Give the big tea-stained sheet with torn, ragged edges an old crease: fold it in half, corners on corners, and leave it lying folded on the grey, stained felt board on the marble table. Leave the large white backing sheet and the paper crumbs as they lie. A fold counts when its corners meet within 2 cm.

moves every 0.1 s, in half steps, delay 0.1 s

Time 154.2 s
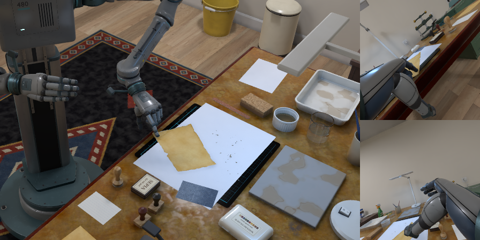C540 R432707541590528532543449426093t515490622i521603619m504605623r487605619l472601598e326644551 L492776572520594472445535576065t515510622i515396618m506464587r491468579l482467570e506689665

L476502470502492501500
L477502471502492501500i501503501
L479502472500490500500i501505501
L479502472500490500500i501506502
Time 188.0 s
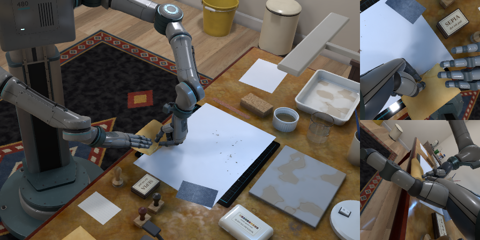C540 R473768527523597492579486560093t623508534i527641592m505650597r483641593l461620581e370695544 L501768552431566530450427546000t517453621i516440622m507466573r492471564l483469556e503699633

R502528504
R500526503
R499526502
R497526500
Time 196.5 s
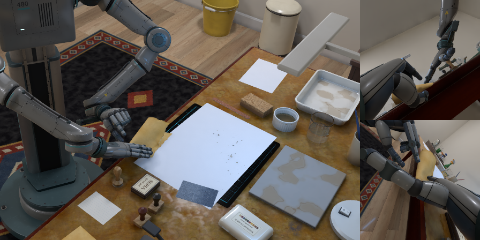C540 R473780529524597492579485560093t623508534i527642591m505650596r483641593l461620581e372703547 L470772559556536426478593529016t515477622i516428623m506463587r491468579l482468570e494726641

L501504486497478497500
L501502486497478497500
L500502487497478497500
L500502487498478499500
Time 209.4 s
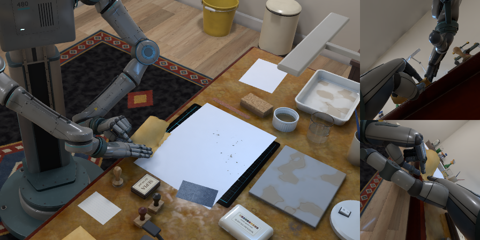C540 R473780529524597492579485560093t623508534i527642591m505650597r483641593l461620581e372703547 L476771550578531445475595518000t517457619i517441621m507467577r492471569l483470561e484735635

Lt499512501i499492501m500499503r500499503
Lt500503500i500498500m500499505r500499503
Lr500499502l501499502
Li500501500m500499503
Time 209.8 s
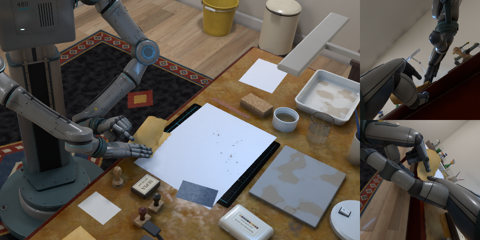C540 R473780529524597492579485560093t623508534i527642591m505650597r483641593l461620581e372703547 L476771550578531445475595518018t515479622i515426623m507465584r491469577l481468569e484735635

hold
hold
L505500512
L513500526
L515502533
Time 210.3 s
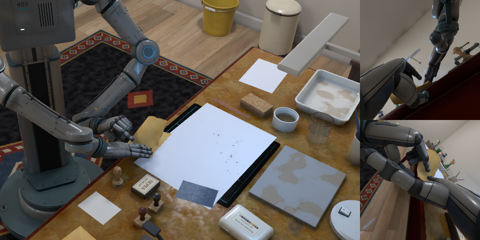C540 R473780529524597492579485560093t623508534i527642591m505650596r483641593l461620581e372703547 L476771551578531445475595518017t515478622i515427623m507464586r491469578l482468570e484735635

L512502530
L507502516
L503500505
hold
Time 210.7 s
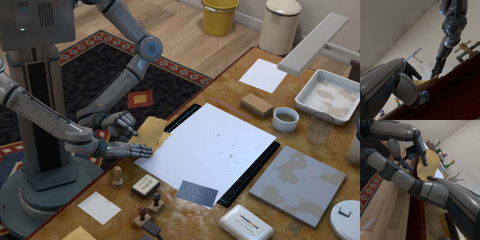C540 R473780529524597492579485560093t623508534i527641591m505650597r483641593l461620581e372703547 L478772557577531445474595518017t515478622i515427623m507464586r491469578l482468570e487734640

hold
L500502500t500496501i500505500
L500504500
Lt500496500i500506499
Lt500495499i501506499
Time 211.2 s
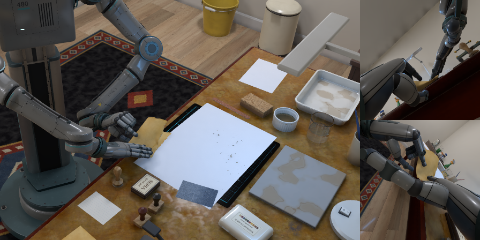C540 R473780529524597492579485560093t623508534i527642591m505650596r483641593l461620581e372703547 L479772557578531445475595518012t515475622i515431623m507464586r491469578l482468570e486734640

Lt500495500
Li500500501
Lt499496500
Lt499495500i499499500
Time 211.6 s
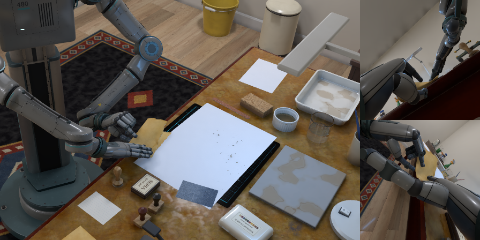C540 R473780529524597492579485560093t623508534i527642591m505650597r483641593l461620581e372703547 L478772557578531445474595518005t515470622i516435623m507464587r491469578l482468570e486734640

Lt500495500i500503500
Lt500495500
Lt500496500i500502500
Lt500495500i500503500
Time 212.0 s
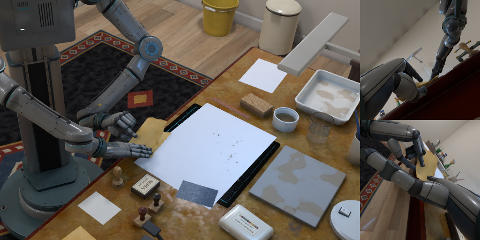C540 R473780529524597492579485560093t623508534i527641591m505650597r483641593l461620581e372703547 L478772557578531445474595518000t515465622i516436622m507464587r491469578l482468570e486734640

Li501505499
Lt500495499
Lt500495499i501504499
Lt500495499i500497500
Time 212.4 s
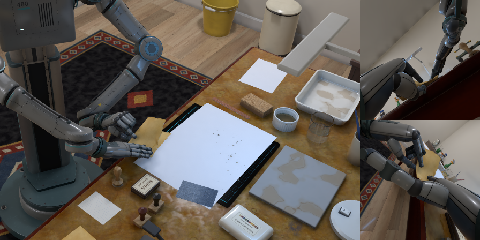C540 R473780529524597492579485560093t623508534i527642591m505650597r483641593l461620581e372703547 L478772557578531445474595518000t515462622i516440622m507464587r491469578l482468570e486734640

Lt500495500i499496501
Li499495501
Lt500494499
Lt500492499i500501500
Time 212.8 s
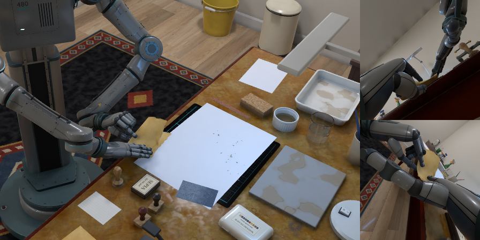C540 R473780529524597492579485560093t623508534i527642591m504650597r483641593l461620581e372703547 L478772557578531445475595518000t516460623i516435623m507463587r491469578l482468570e486734640

Li500504499
hold
Lt499492498i501504499m500501499
Li500498501
Li500497501
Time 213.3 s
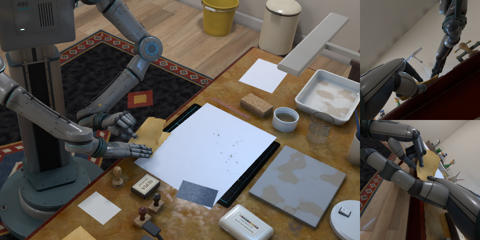C540 R473780529524597492579485560093t623508534i527642591m504650597r483641593l461620581e372703547 L478772557578531445474595518000t516459624i516439622m506462588r491469578l482468570e486734640

hold
Li500502500
Li500504499
Lt499496498i500505499
hold
Li500498501
Lt499497498
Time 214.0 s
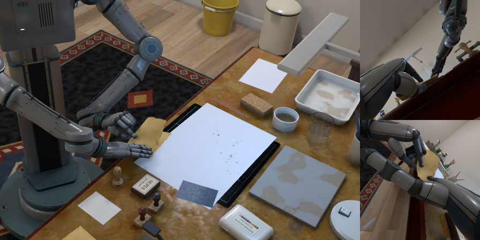C540 R473780529524597492579485560093t623508534i527642591m504650597r483641593l461620581e372703547 L479772557578531445474595518000t516459624i516440622m506462588r491469578l482468570e486734640

Li500502500
hold
Lt499498499i501505499
Li501505499
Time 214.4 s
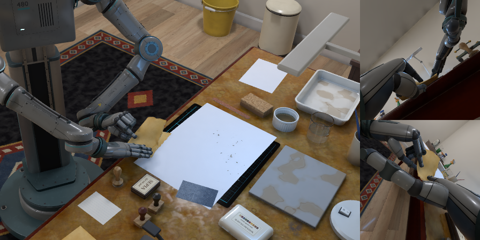C540 R473780529524597492579485560093t623508534i527642591m504650597r483641593l461620581e372703547 L479772557578531445474595518000t516459623i516440622m506463587r491469578l482468570e486734640

Lt499498499
Lt499498499
Li500504499
Lt499514499i498489502
Lt499527498i498476502
Lt499526498i498474501
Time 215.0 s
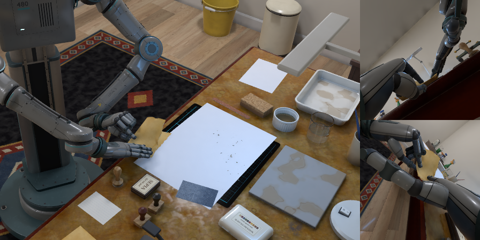C540 R473780529524597492579485560093t623508534i527642591m504650597r483641593l461620581e372703547 L479772557578531445474595518000t516462623i516443621m506463587r491469578l482468570e486734640

Lt500513499i500488500
Lt500501500i500499500
Li500504500
hold
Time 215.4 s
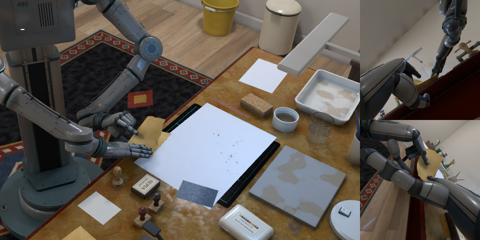C540 R473780529524597492579485560093t623508534i527642591m504650597r483641593l461620581e372703547 L478772557578531445474595518026t515484621i515421623m507463587r491469578l482468570e486734640

hold
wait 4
L500502490t500499500i500509499
L501502483
L500500487i500507500
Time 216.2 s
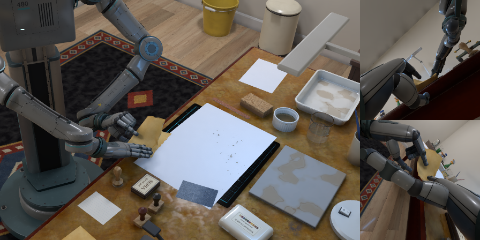C540 R473780529524597492579485560093t623508534i527641591m504650597r483641593l461620581e372703547 L479772557578531445474595518022t515482622i515425623m507463587r491469578l482468570e486734639

Lt500497500
Lt500496500
Lt500496500i501505499
Lt500496500i501506499
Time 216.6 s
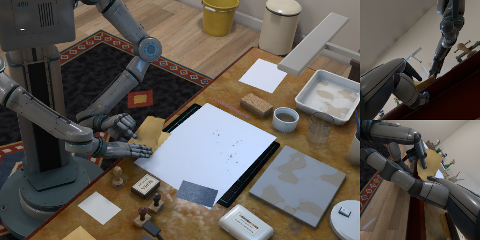C540 R473780529524597492579485560093t623508534i527641591m504650597r483641593l461620581e372703547 L479772555578531445475595518016t515479622i515432623m507463587r491469578l482468570e486734638

Lt500495500i501504499
Li500499500
Lt500496500
Lt499496500i499497501
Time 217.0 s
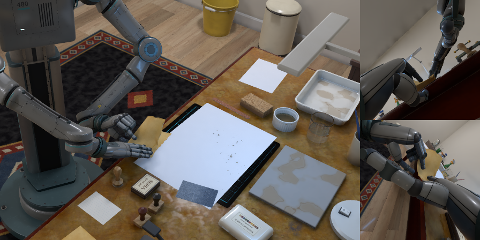C540 R473780529524597492579485560093t623508534i527641591m504650597r483641593l461620581e372703547 L479772555578531445475595518009t515474622i516437622m507463587r491469578l482468570e486734638

Lt499496500
Lt500495500i500494501
Lt500495500i500495500
Lt500496500
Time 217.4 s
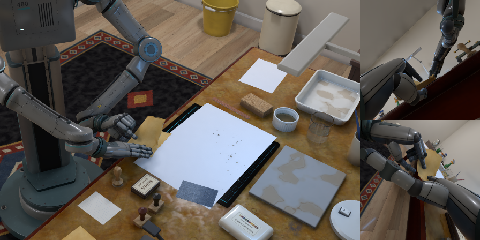C540 R473780529524597492579485560093t623508534i527641591m504650597r483641593l461620581e372703547 L479772555578531445475595518006t515470622i515433623m507463587r491469578l482468570e486734638

Lt500496500
Lt500496500
Li500498500
Lt500497500i500497500
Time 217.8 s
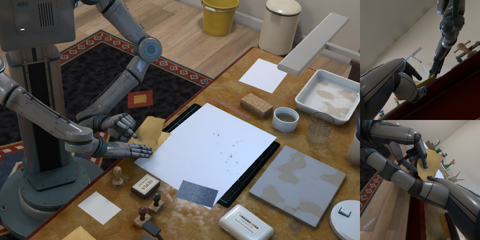C540 R473780529524597492579485560093t623508534i527641591m504650597r483641593l461620581e372703547 L479772555578531445475595518003t515465622i515429623m507463587r491469578l482468570e486734638

Lt500497500
Lt500497500i500497500
Lt500497500
Lt500497500
Lt500497500i500498500
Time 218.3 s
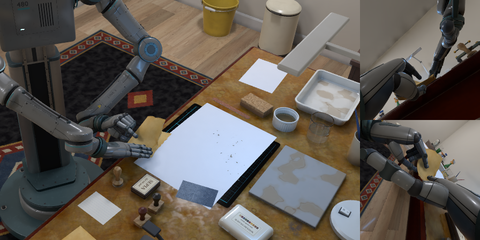C540 R473780529524597492579485560093t623508534i527641591m504650597r483641593l461620581e372703547 L479772555578531445475595518001t515460622i515425623m506463587r491469578l482468570e486734638

Lt500496500
hold
Lt500495499
hold
Lt500495499
Lt499495499
hold
Lt499494499
Lt499496499
Lt500494497i500505500m500502498r500500499
Lt499496498i499502500m500502499r500500499
Lt499494499i499504500r500500499
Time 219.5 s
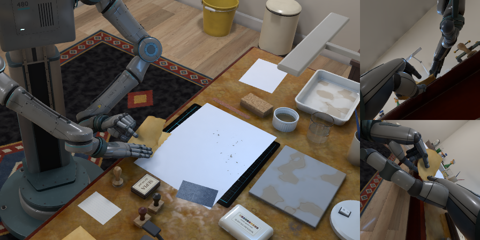C540 R473780529524597492579485560093t623508534i527641591m504650597r483641593l461620581e372703547 L479772555578531445475595518000t516459623i515424623m506462588r491469578l482468570e486734638

Lt499496499i500503500r499500500
Lt499495499r499500500
Lt499493498i500504500m500501499r500501500
Lr501500500
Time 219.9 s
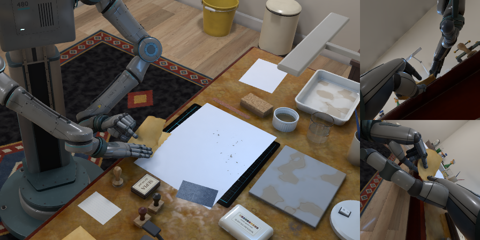C540 R473780529524597492579485560093t623508534i527641591m504650597r483641593l461620581e372703547 L479772555578531445475595518000t516459623i515429623m506462588r491469578l482468570e486734638

Li500503500
Li500504500
Li500504500r500500499
Li500504500
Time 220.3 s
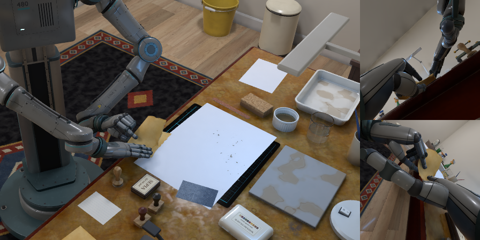C540 R473780529524597492579485560093t623508534i527641591m504650597r483641593l461620581e372703547 L479772555578531445475595518000t516458623i515432623m506462587r492469579l482468570e486734638

Lt499498498i501504499
Li501505499
Li500502500
Lt499499499i499497501
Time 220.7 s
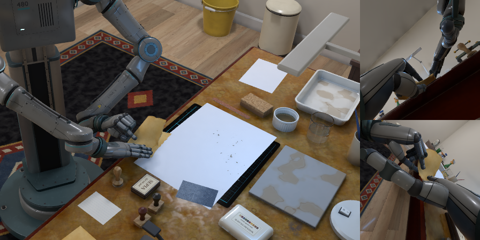C540 R473780529524597492579485560093t623508534i527641591m504650597r483641593l461620581e372703547 L479772555578531445475595518000t516458623i516438622m506462587r492469578l482468570e486734638

Li499497500
Lt499500499i500503499
Li500502500
Li500498501
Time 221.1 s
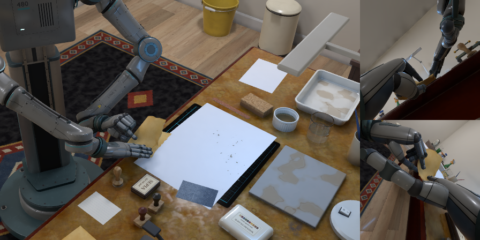C540 R473780529524597492579485560093t623508534i527642591m504650597r483641593l461620581e372703547 L479772555578531445475595518000t516460622i516437622m506463587r492469578l482468570e486734638

Lt499500500
Li500501500
Lt500501500i501504499
hold
Li501503500
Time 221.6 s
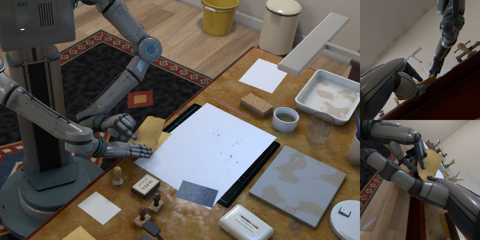C540 R473780529524597492579485560093t623508534i527641591m504650597r483641593l461620581e372703547 L479772555578531445475595518000t515461622i516438622m506463586r492469578l482468570e486734638

Li499496501
hold
Li500503500
Li500504499
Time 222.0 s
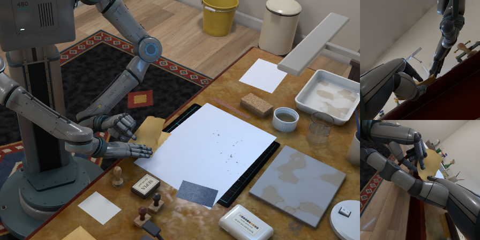C540 R473780529524597492579485560093t623508534i527641591m504650597r483641593l461620581e372703547 L479772555578531445475595518000t515461622i516437622m506463586r492469578l482468570e486734638

hold
Li501505499
hold
R500498500 Li501505499
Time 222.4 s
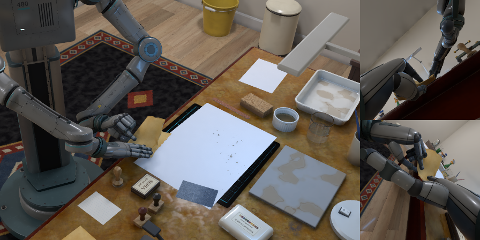C540 R473780529524597492579485560093t623508534i527641591m504650597r483641593l461620581e372703547 L479772555578531445475595518000t516461622i517443621m506463586r492469578l482468570e486734638

R500492500 Li500504499
R500486500 Li500504499
R499482502 Li501504499
R497476503 Li501504499
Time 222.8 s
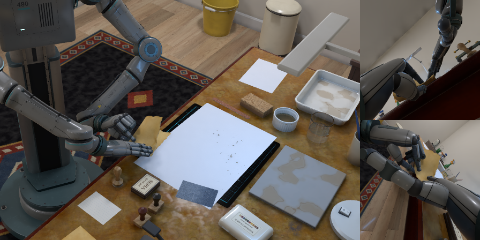C540 R472778529524597492579486560093t623508534i527641592m505650597r483641593l461620581e372701546 L479772555578531445474595518000t515462622i517447620m506463586r492469578l482468570e486734638

R498476506 Lt500495498
R499484504 Lt501487495i502510496m500502497r500501496l501501498
Lt502481492i503516493m500502496l501501496
Lt502480491i503517492m500502496r500501496l502501496
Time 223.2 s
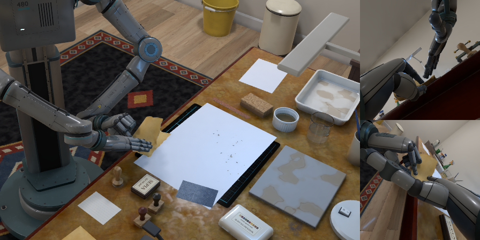C540 R472774530524597492579486560093t623508534i527641592m505650597r483641593l461620581e370698544 L479772555578531445475595518000t516462622i518448620m506464585r492469577l482468569e486734638

Lm500502496r500501496l502501496
Lm500502496r500501496l502500496
Lt502481492m500502496r500501496l501501496
R500498503 Lm501501496r500501496l501501496
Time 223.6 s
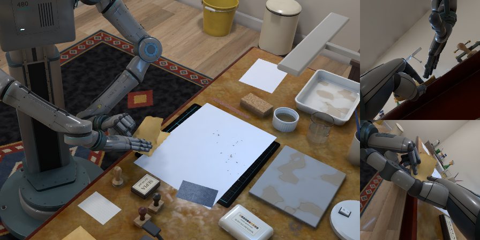C540 R472774530524597492579486560093t623508534i527641592m505650597r483641593l461620581e370698544 L479772555578531445475595518000t515461622i517448620m506466582r492470573l484469564e486734638

R502488507 Lm501501496r500501496l500501496
R503478513e492486494 Lm501501496r500501496
R505476519e492484494 Lm500501496r500501496
R506478521e494484495 Lm500501496r500501496l500499499
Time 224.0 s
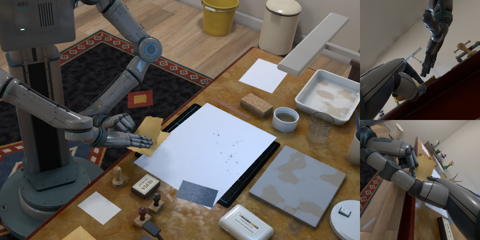C540 R473771532524597492579486560093t623508534i527641592m505650597r483641593l461620581e369696544 L479772555578531445475595518000t515461622i517448620m507467578r492471568l483470559e486734638

R506480521 Lm500501496r500500496l500499499
R509482523 Lm500501496
R511488524 Lm500501496l501499499
R514496527 Lm500500496r499499497
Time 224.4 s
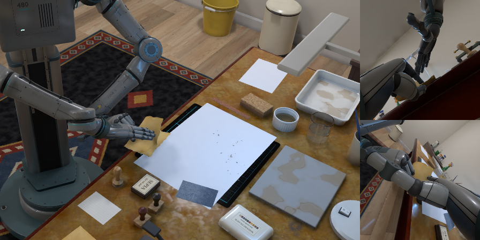C540 R474767537524597492579486560093t623508534i527641592m505650597r483641593l461620581e368692543 L479772555578531445474595518000t515461622i517448620m507468573r492472565l483469557e486735638

R514506524
R515514520
R513522513 Ll500500501
R512528505
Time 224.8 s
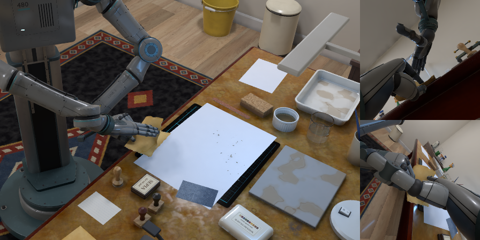C540 R477769541524597492579486560093t623508534i527641592m505650597r483641593l461620581e371692544 L479772555578531445475595518000t515461622i517448620m507468570r492471564l483469556e486735638

R512530502
R511530499
R510530500
R507528501
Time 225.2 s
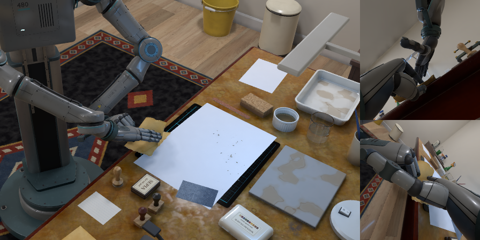C540 R480775542524597492579486560093t623508534i527641592m505650597r483641593l461620581e374697546 L479772555578531445474595518000t515461622i517448620m507468570r492471564l483469556e486735638

R504516501
hold
R501500498
hold
hold
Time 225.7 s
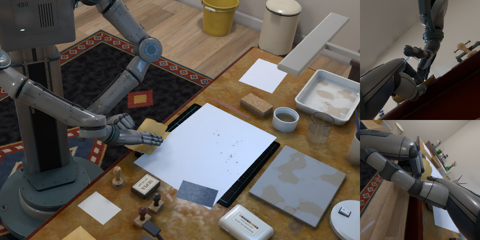C540 R481778542524597492579486560093t623508534i527641592m505650597r483641593l461620581e376700548 L479772555578531445474595518000t515461622i517448620m507468570r492471564l483469556e486735638

R501504498
R503506497
R503508497
R503506500
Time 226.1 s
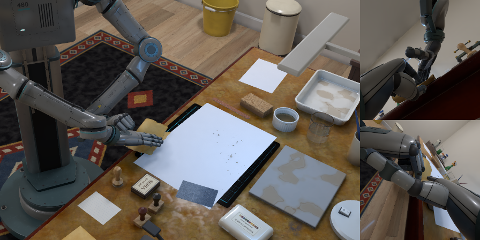C540 R481779541524597492579486560093t623508534i527641592m505650597r483641593l461620581e377701549 L479772555578531445475595518000t515461622i517448620m507468570r492471564l483469556e486735638

R502506501
R500504500
hold
R500502500
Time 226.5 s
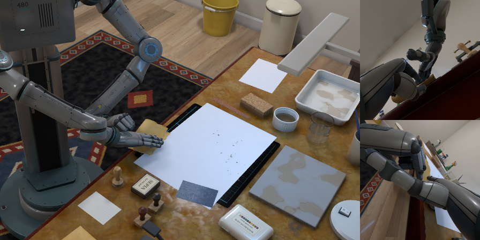C540 R481780541524597492579485560093t623508534i527641591m505650597r483641593l461620581e377702549 L479772555578531445474595518000t515461622i517448620m507468570r492471564l483469556e486735638

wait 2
Li503517493r500500499
Lt501490495i501508497m500500504r500500502l500500502
Lt500505499i499492502m500498509r500499506l500500508
Lt500516500i498480503m500498513r500500509l500499509
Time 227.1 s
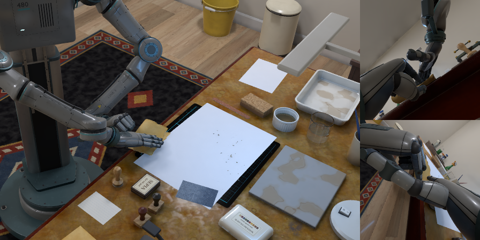C540 R481780541524597492579485560093t623508534i527641591m505650597r483641593l461620581e377702549 L479772555578531445475595518000t515462622i517448620m507468572r492471565l482469557e486735638

Lt500518500i498477503m499498511r499498511l500499511
Lm499497508
Lt500506500i500494500
Li500499500l500499502
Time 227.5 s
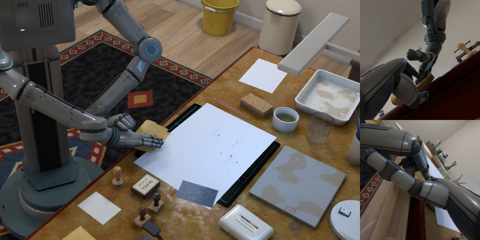C540 R481780541524597492579485560093t623508534i527641591m504650597r483641593l461620581e377702549 L479772555578531445475595518018t515478622i515426623m506465585r491469577l482468569e486735638

Lm500500501l500499502
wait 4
L497500503
L494500508
L495500512
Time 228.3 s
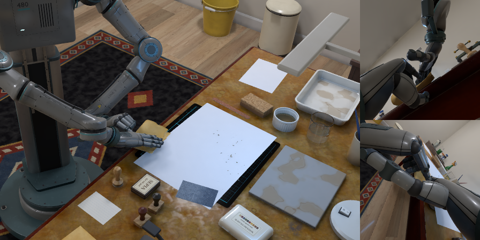C540 R481780541524597492579485560093t623508534i527641591m504650597r483641593l461620581e377702549 L478772555578531445475595518019t515479622i515426623m506464587r491469578l482468570e486735638

L499498514
L505498519
L511498522
L516498521
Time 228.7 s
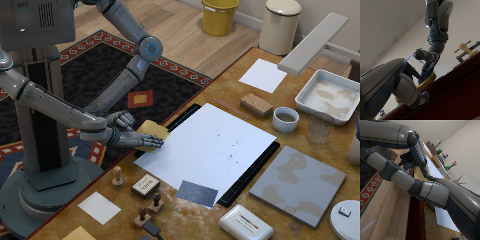C540 R481780541524597492579485560093t623508534i527641591m504650597r483641593l461620581e377702549 L478772559578531445474595518019t515479622i515426623m506464587r491469578l482468570e487735641

L516500518
L511500512
hold
hold
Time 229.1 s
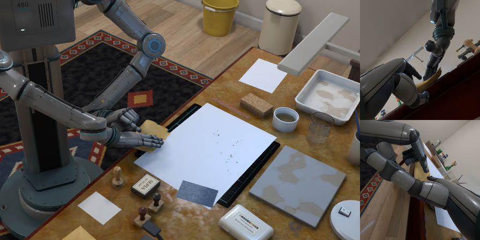C540 R481780541524597492579485560093t623508534i527641591m504650597r483641593l461620581e377702549 L481772562578531445474595518019t515479622i515426623m506464587r491469578l482468570e489733644

hold
R500502500499504502500
R498502499499506502500
R500502497499506502500
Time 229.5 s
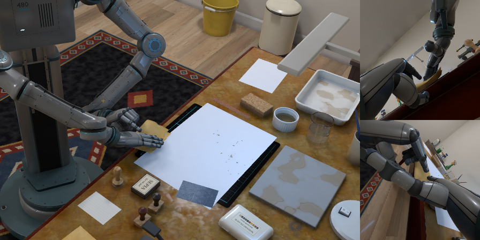C540 R481780541524597491580486558093t623508534i527641591m505650597r483641593l461620581e377702549 L481772562578531445474595518019t515479622i515426623m506464587r491469578l482468570e489733644

R500502497
R500502500500504500500
R498502499500506500500
hold
